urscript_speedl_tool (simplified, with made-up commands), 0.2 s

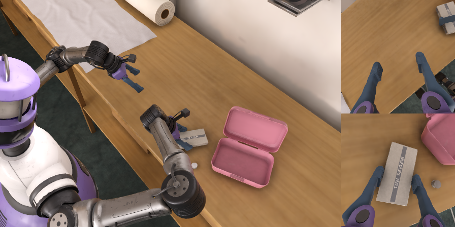R 61 942 585, 56 82 12, 21 0 -98, 68. L -132 834 793, 60 79 13, 21 0 -98, 82. Camera 970, 0 80 60, 100 0 0

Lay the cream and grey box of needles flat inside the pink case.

right: speedl(in_tool([0.102, 0.072, -0.095, -0.19, 0.00, 0.27]), a=5)
right: rq_move(93)
left: speedl(in_tool([0.000, 0.000, 0.000, 0.00, 0.00, 0.00]), a=5)
left: rq_move(45)
